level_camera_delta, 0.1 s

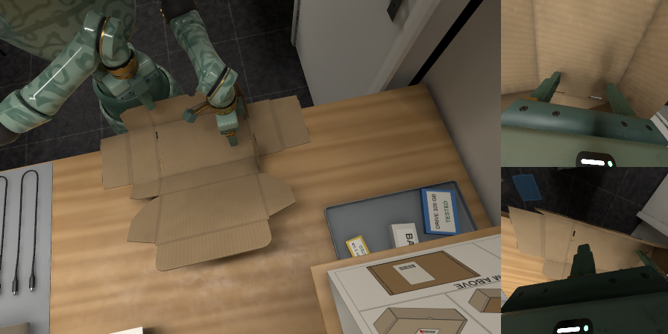R -298 667 409, 9 99 -15, 74 4 68, 0. L -100 747 380, 1 100 0, -20 0 98, 86. Base. Camera 1578, -6 94 33, 100 6 0

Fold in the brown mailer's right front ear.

R473507531499491501500 L502518500499501501500 B500500500
